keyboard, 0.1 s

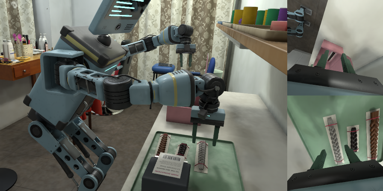R 234 416 785, 0 100 0, -97 0 24, 59. L 264 267 1454, 4 94 -33, 100 -3 3, 40. Base. Camera 484, 1 31 95, 100 -4 0

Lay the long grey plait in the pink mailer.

R> f10 x25
